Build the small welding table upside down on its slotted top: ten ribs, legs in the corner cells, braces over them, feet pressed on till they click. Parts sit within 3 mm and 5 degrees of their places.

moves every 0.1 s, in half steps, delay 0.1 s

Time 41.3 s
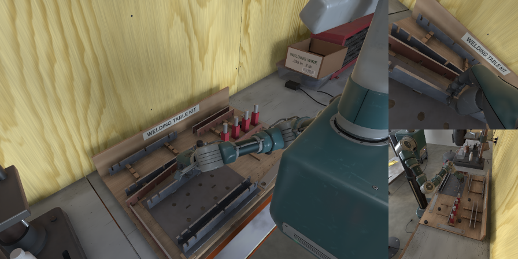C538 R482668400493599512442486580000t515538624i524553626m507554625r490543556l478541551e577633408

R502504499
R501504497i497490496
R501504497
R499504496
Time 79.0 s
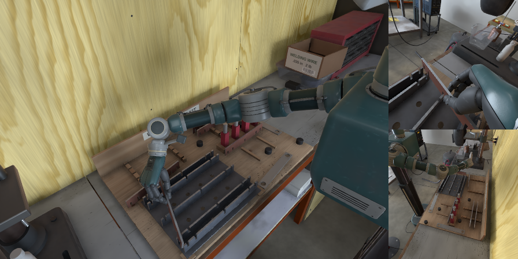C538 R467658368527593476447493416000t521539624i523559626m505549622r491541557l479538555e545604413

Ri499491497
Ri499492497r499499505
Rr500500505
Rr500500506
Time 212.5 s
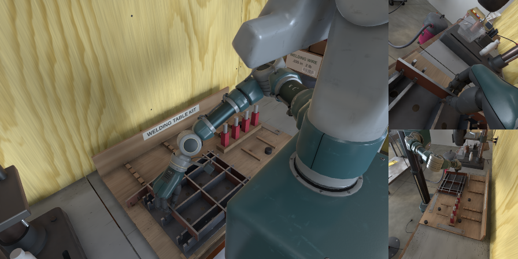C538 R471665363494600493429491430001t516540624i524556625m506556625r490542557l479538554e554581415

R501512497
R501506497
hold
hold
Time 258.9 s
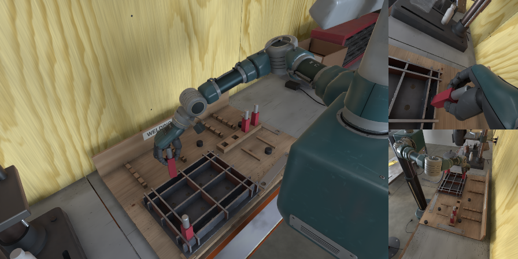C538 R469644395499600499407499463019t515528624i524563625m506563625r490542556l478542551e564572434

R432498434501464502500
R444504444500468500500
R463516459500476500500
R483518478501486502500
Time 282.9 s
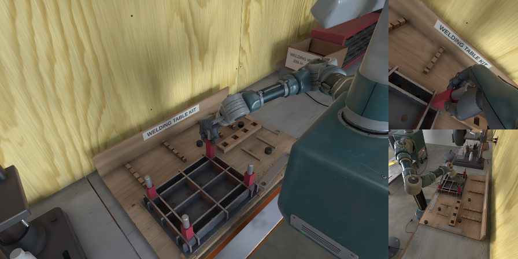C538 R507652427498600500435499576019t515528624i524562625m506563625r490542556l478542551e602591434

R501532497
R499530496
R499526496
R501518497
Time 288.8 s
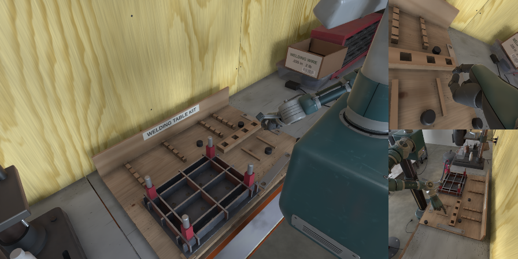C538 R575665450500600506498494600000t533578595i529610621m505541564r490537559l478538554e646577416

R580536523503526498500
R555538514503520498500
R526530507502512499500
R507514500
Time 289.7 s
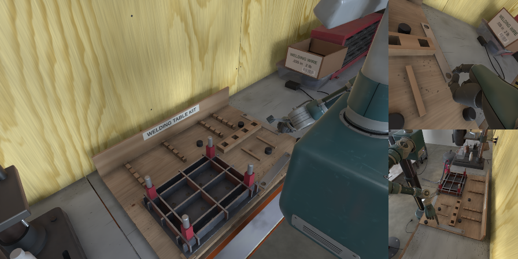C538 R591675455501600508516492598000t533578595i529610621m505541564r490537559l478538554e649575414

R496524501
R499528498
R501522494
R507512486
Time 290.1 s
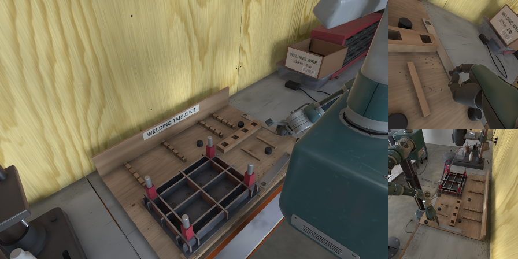C538 R591679456501600507517493598000t533578595i529610621m505541564r490537559l478538554e647578415

R515504476
R520498472
R521498474
R518498476i499499501
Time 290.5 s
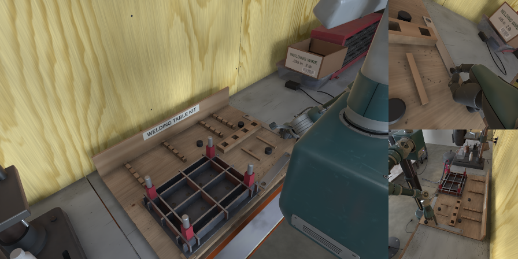C538 R594680451501600508516492598000t533578595i529611621m505541564r490537559l478538554e648576414

R514500478i499498501
R508498487
R502496496i499499500
R498486501i499499500
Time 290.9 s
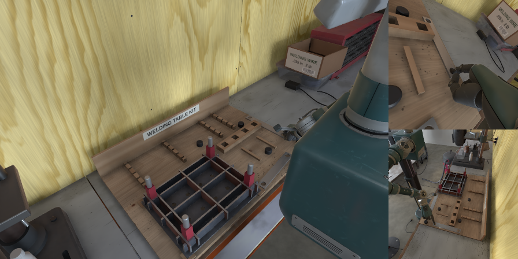C538 R596680448501600508516492598000t533578595i529610622m505541564r490537559l478538554e649575413

R497474499
R499462498
R499458498i501501500
R501472497
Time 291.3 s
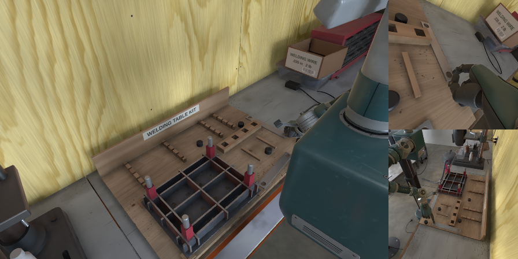C538 R596674449501600507516492598000t533578595i528609621m505541564r490537559l478538554e651572411

hold
R499498498
hold
hold
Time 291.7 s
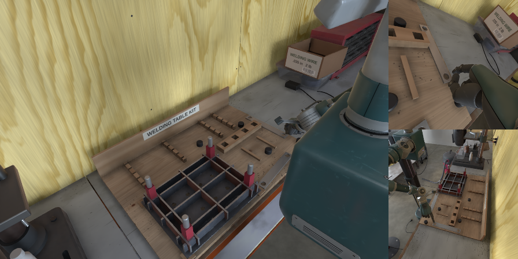C538 R596672449501600507516493598000t533578595i529610621m505541564r490537559l478538554e652570410

hold
Rt500498502i499499500
Rt499485515i496499501m500500502
Rt493453531i491498502m501501505r500501501l500500501
Rt486427527i491496502m501500506r500502505l500500503
Rt486431512i492496502m501502507r500501504l501500503
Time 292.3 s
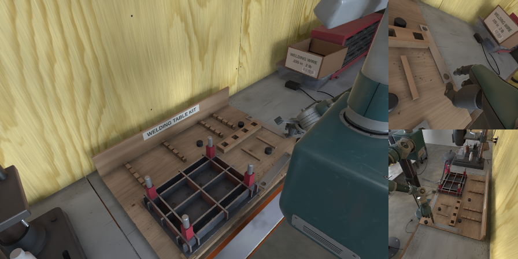C538 R596672449501600507516492598012t529548620i522610623m506541567r490538560l478538555e652570410

Rt489456498i495497501m500502505r500500503
Rt494479496m500502504r500500502l501500501
Rl500501501
Rm500501501r500501501
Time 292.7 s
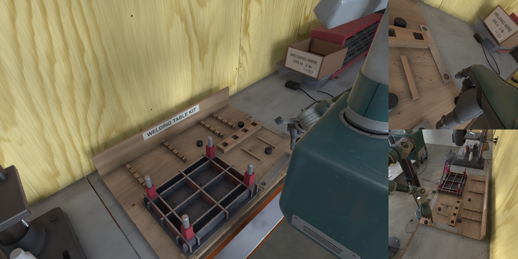C538 R596672449501600507516492598071t515488623i516606624m506543574r490539564l479538558e652570410

Rr500501501l500501501
Rr500501501
Rr500501501l500500501
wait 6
R492500513498508501500t500506502i499493502
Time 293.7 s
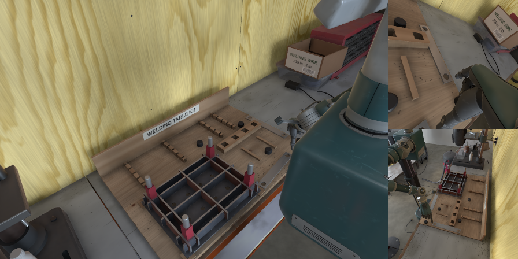C538 R596672449501600507516492598072t515488623i516605624m506544575r490540566l478539560e652570410

R482500531498518501500t500512502i499487502
R475500550498528501500t500514501i500485499
R470498560498534501500i500489495
R468498564498536501500t500507495i500491488
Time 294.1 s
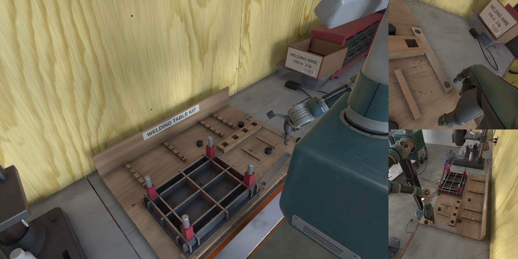C538 R593672457501600506531494595050t515502625i515589625m506544575r490540566l478539560e649574413

R465498564497538502500t500508489i501489484
R467498565497538502500t501511483i501490488e443532540
R468498564498538501500t501510486i501497494e440526540
R469498562498536501500t500504493i500498499
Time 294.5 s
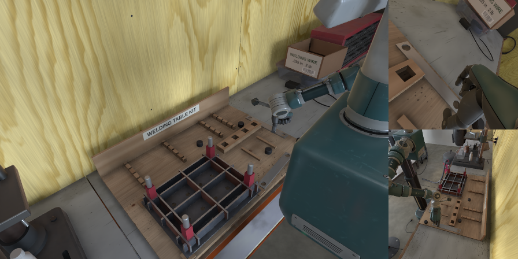C538 R585672471501600503557497582031t516514611i516576608m506544575r490540566l478539560e639582421

R470504556497534502500t500503498i500499500
R480512542498528501500i501497500m500500499
R489518524500522500500i500499500m499500500
R496514508i500501500m499500500
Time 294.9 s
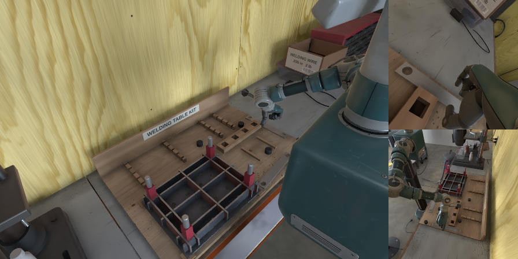C538 R580674482500600500574500567026t516518607i517574608m506544574r490540566l478539560e627588427

Rm500500501
R501498497501500502500i500501500m501500500
hold
R501500497
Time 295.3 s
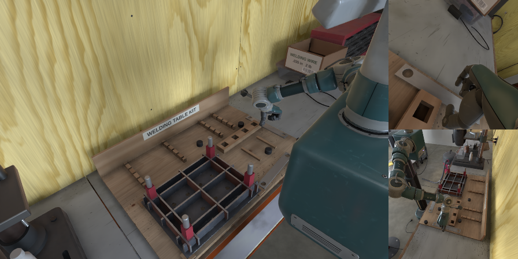C538 R580676483500600501576500565026t516519607i516575608m506544575r490540566l478539560e624589428

R501514497
R499528498
R499528498
R501520497
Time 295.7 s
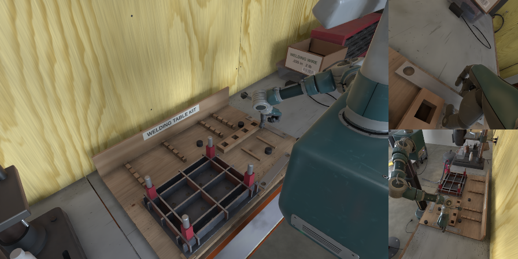C538 R579680483500600501576500565026t516519607i516575608m507544574r490540566l478539560e623591428

R501516497
R501514497
hold
hold
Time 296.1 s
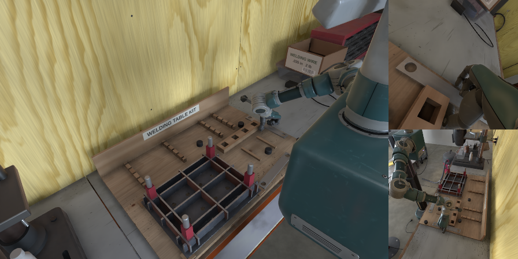C538 R580683483500600501576500565026t516519607i517575607m507544574r490540566l478539560e622593428

hold
R501500497t500505500i500495501
hold
Rt501504500i501495500
Ri501495500
Ri500495500
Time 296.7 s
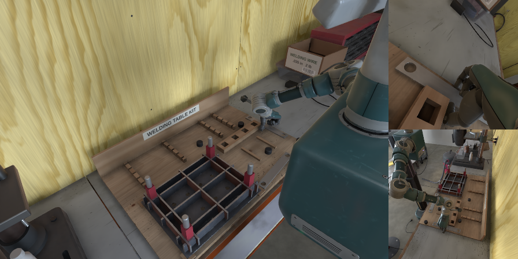C538 R580683483500600501576500565019t517523607i517570608m507544574r490540566l478539560e622593428

Rt499497500i500495501
Rt500500499i500499499
Rt500506498i501496498m500500498r500500498l501501498
Rt501511497i502492496m500500497r500500497
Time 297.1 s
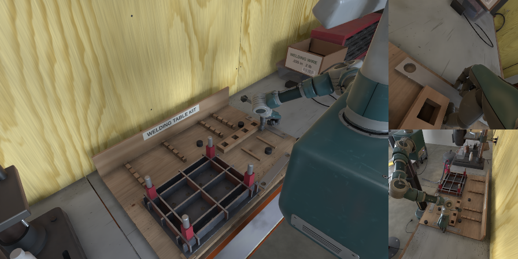C538 R580683483500600501576500565018t517522607i517566608m507544574r490540566l478539560e622593428

Ri502491496m500500497r500500497l501500497
Rt501511497i502489496m500500497r500500497l501500497
Rm500500497r500500497
Ri501488495m500500497r500500497l500500498
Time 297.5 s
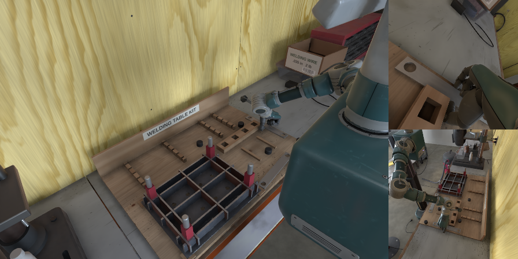C538 R579683483499600501576500565016t517525606i518567607m507544571r490540562l479539556e622593428

Rm500500497r500500497l500500498
hold
R501496497i502489495m500500497r500501498l500501498
R501488497
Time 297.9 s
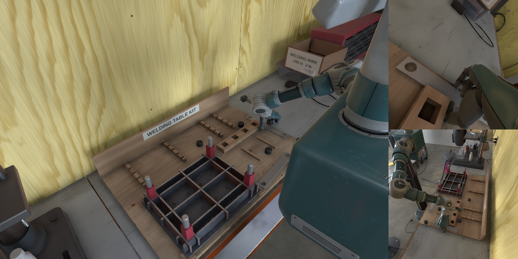C538 R579683483499600501576500565015t517525607i517567608m507544567r491540559l479540553e622593428

R501482497504500502500i502488495m500500497
R499480496513500508500m500501498r499501499l500501499
R501482494519500514500
R501482494520500516500
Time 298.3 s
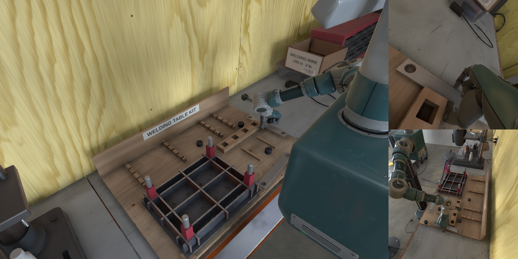C538 R579681483495600506576500565016t517525608i517566608m507544563r490541557l478541552e626591427

R502480496522500519500t500511495r500501499l500501499
R502478496527500523500
R502478496528500524500
R501480494527500523500
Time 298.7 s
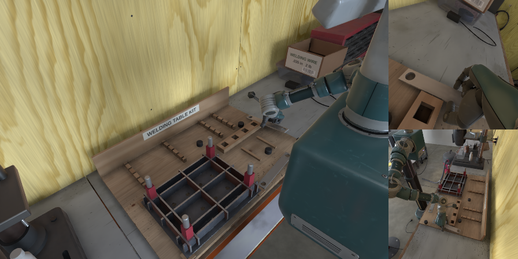C538 R579677484483596521576499565016t517525608i517566608m507545563r490542556l478542551e632588425

R501474494522500519500
R501462494516498513500
R501462497510496508500
R501478497505498504500
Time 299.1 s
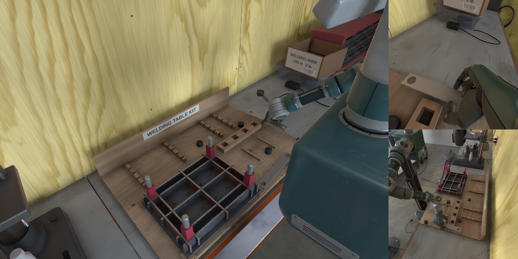C538 R579671484469588536576500565016t517525608i517566608m507545563r490542556l478542551e638585421

hold
hold
hold
R494490494500492500500
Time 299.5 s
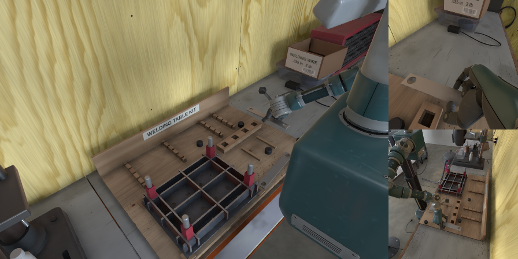C538 R579669484468587537575500566016t517525608i517566608m507545563r490542556l478542551e639584421

R487480494500482500500
R482470495501474502500
R479464494501468504500
R476462492501464504500
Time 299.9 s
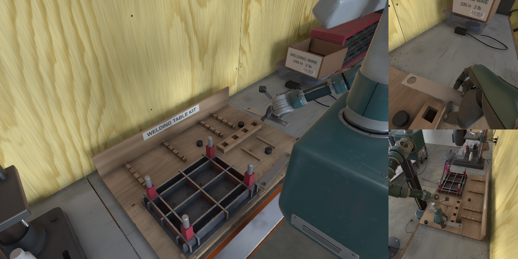C538 R576665483462587532565500576016t517525608i517566608m507545563r490542556l478542551e643580418

R474462493499462503500
R470464491499462503500
R468464488501464502500
R466466482501464502500
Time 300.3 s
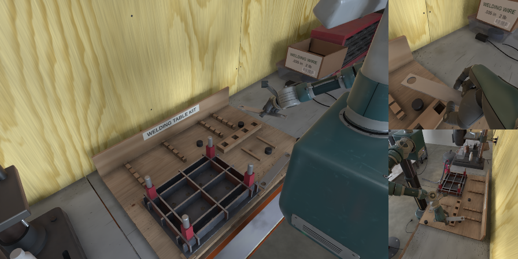C538 R570658482453586522545502589016t517525608i517566608m507545563r490542556l478542551e646576416

R464466478499462503500
R461468473499462503500
R457468468501464502500
R453470462501464502500
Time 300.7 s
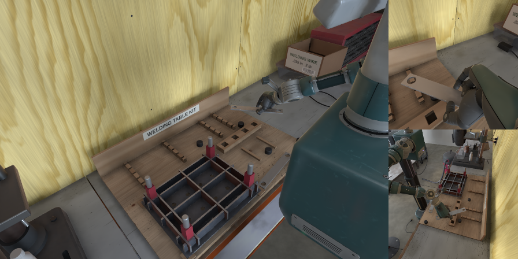C538 R561651476448585506515502599016t517525608i517566608m507545563r490542556l478542551e649573413

R449470459500462500500
R449472459500462500500
R448472458500464500500
R448474458500464500500
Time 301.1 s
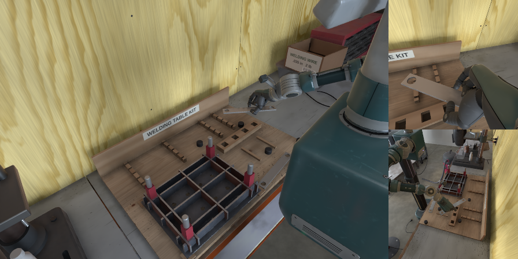C538 R552646469448585494491502600016t517525608i517566608m507545563r490542556l478542551e649573414

R448472458500462500500
R450474457500462500500
R450476454501464502500
R451480451501464502500
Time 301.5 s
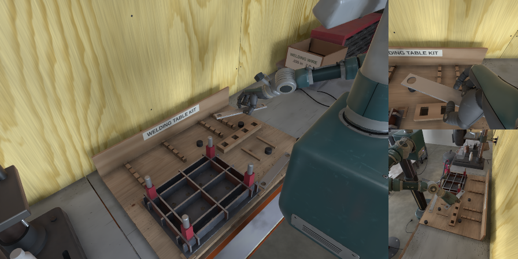C538 R541640460452585480464502593016t517525608i517566608m507545563r490542556l478542551e646575416

R451482448500462500500
R451486444500462500500
R451488441500462500500e476510521
R451492437500464500500e469508523
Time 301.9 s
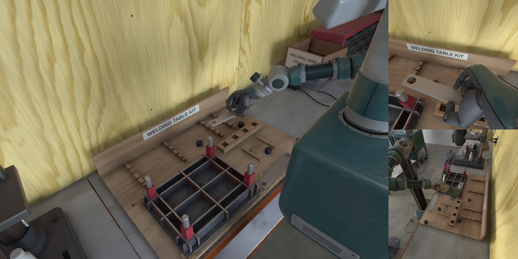C538 R531637449459585468440501580016t517525608i517566608m507545563r490542556l478542551e642578419

R451494434500464500500
R454498430500462500500
R454498430500462500500
R454498430500464500500
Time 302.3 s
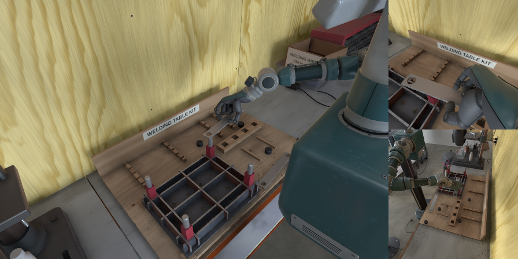C538 R521636435469585458421501561016t517525608i517566608m507545563r490542556l478542551e635580424

R452498431500464500500
R452498431500464500500
R452496431500462500500
R452496431500464500500
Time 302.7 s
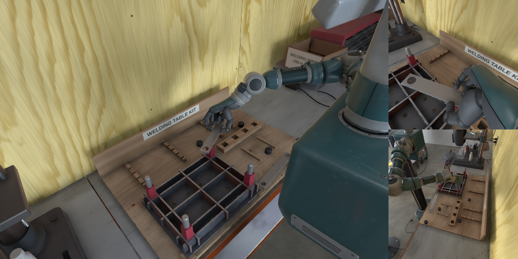C538 R511637420482585451407502537016t517525608i517566608m507545563r490542556l478542551e624585429

R454498430500464500500e434518520
R452498428500464500500e433516518
R452496431500464500500e423518515
R452498428500464500500e421518511
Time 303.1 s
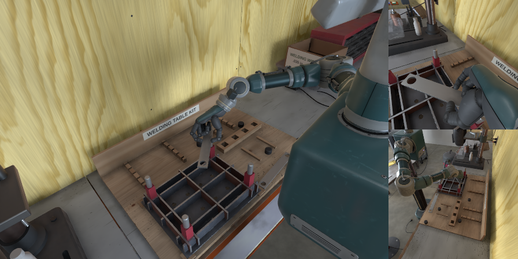C538 R502636405496585448401502511016t517525608i517566608m507545563r490542556l478542551e610590433

R452498428498464501500
R452498428500462500500
R454498430501462502500
R452498428501464502500
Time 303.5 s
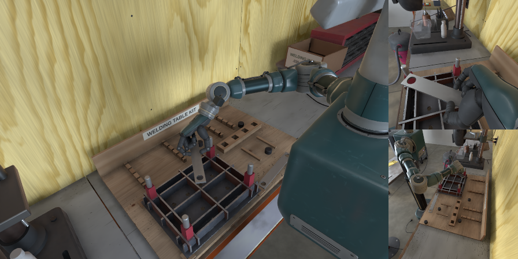C538 R491636389512585449402502479016t517525608i517566608m507545563r490542556l478542551e586595434

R451500429500464500500
R446504430500464500500e397510479
R443510432500464500500
R438516436500466500500t499511494i502489495r500501500
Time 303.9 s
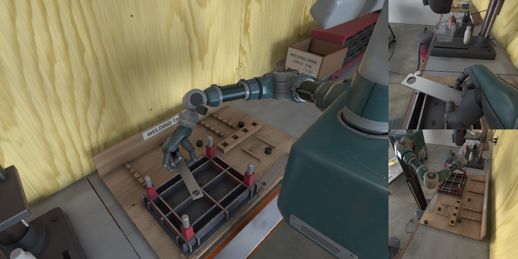C538 R482637376524585454410502456016t517525608i517566608m507545563r490542556l478542551e570597431

R439518440500468500500
R448516451501474502500
R462512465501482502500
R482506481501490502500
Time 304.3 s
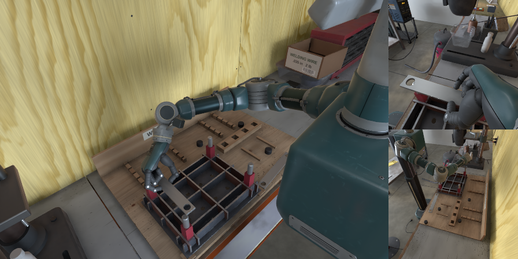C538 R468642363535585461424502435016t516525607i517567609m507545563r490543556l478542551e546601420

R496500493
hold
hold
hold
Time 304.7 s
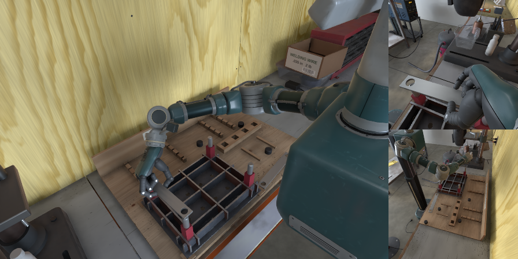C538 R467642362536586463426502433016t515525607i517567609m507545563r490543556l478542551e545601419

hold
R503506498498506501500
R506512498497512502500e521508510
R506514498498510501500e516508506
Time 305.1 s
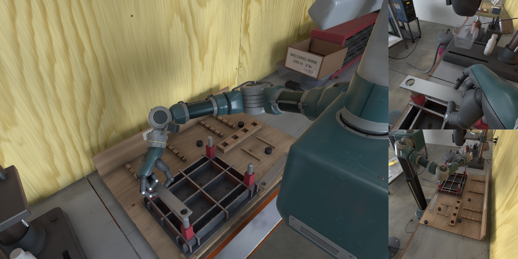C538 R467643362534585461424500435016t515525607i517567609m507545563r490543556l478542551e546601419

R503510498e506504501
R499510496e498504497
R499514496e498506497
R501522497t501510495
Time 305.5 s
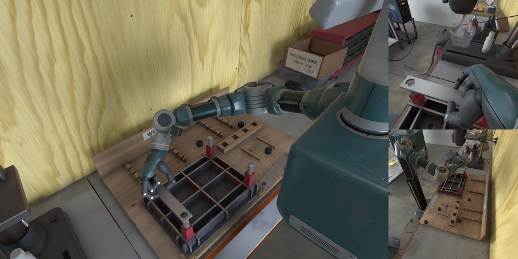C538 R468646362532585459422500438016t515525607i517567609m507545563r490543556l478542551e548603420

R502528499
R501532497
R499532496
R499526496505500504500
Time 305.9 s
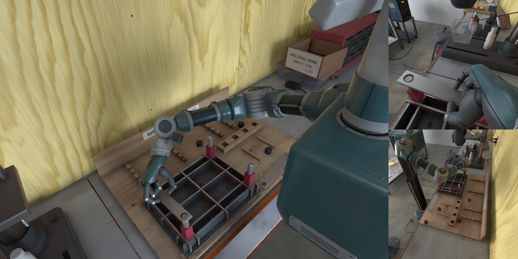C538 R468653362533585459422500438016t516525607i517567609m507545563r490543556l478542551e549606419

R501518497510500508500
R501512497512500511500
R501508497512500511500
R501504497509500506500
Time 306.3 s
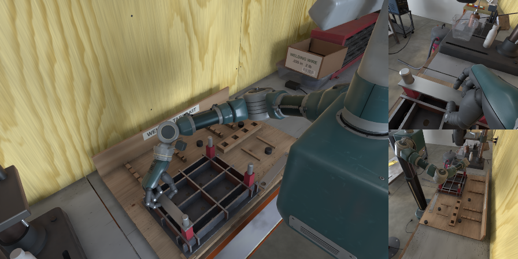C538 R468657362527590465422499437016t516525607i517567609m507545563r490543556l478542551e550607419

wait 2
Rt501508497i501491496
Rt500503499i500497499
Rt500499500i500501500
Rt500498500
R501500497t500497500i500503500
Rt500495500i500506500m500499503r500499502l500499502
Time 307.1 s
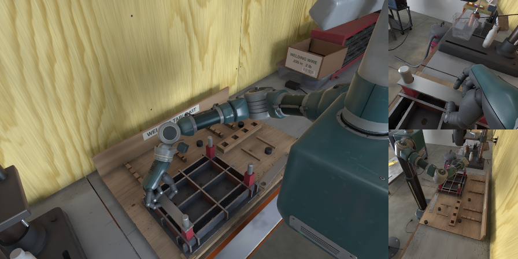C538 R468657362526591467422500437017t516524607i517568609m507545563r490543556l478542551e550606420

Rt499494500i499508499m500499507r500497504l500499503
Rt500496500m500499507r500498506l501498506
Rm500500506r500499504l500499503
Rt501500499m500500504l501498503
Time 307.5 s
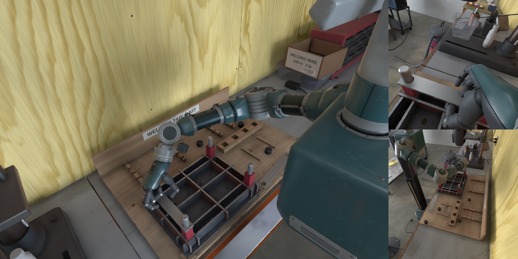C538 R468657362526591467422500437026t515518607i516575608m507543569r490540560l478541554e550607420

Rm500500503r500500502l501499503
hold
Rr500500502
Rr500500502l500500501
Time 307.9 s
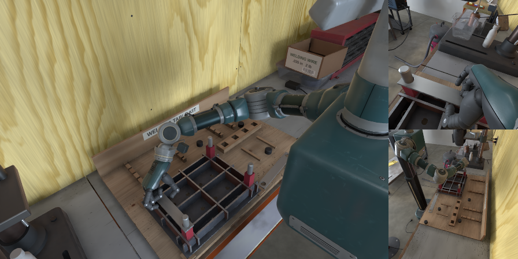C538 R468657362526591467422500437027t516518606i516576608m507543574r490540564l479539559e550607420

Rr500500502
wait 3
R501500497
hold
hold
R502482499501502502500t500501500i500498499
R505466504501506502500t500504500i501496499m500500499r500500499l500500499e510478515
R527470526504514502500t500501500i500499500m499500500r499500500l500500501e540474531
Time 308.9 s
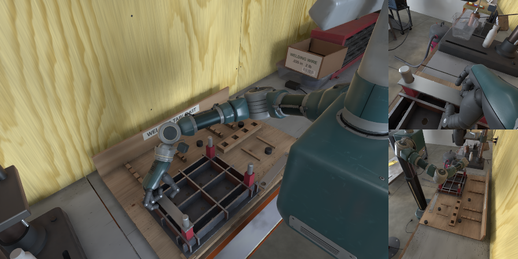C538 R468655362525591467421499438026t516519606i516575607m507543574r490540566l479539559e551604421

R549486549507524503500e576480543
R565504562508530504500m500500501r500500501e599486545
R572512565508532504500
R575518563509534503500
